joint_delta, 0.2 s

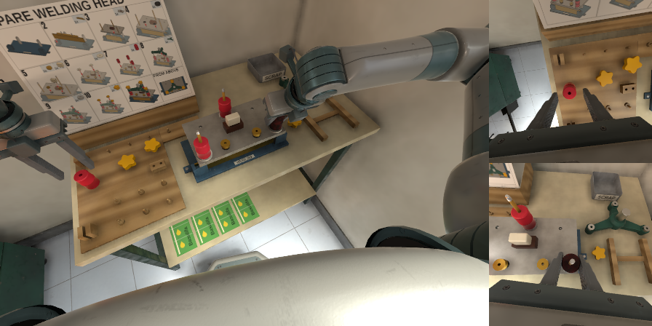R joints 88 49 -91 140 58 -87 86, 525 -189 104, 47 5 -88, 11 -99 0, 37. L joints 115 67 -123 124 93 -77 69, 475 375 83, 0 0 -100, 26 -97 0, 63. Torso joints 687. Base. Camera 122 -13 547, 52 -11 -85, -20 -98 0

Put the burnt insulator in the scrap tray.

R554499524500572487494463 L504501502500504496499500 T497 B500500500
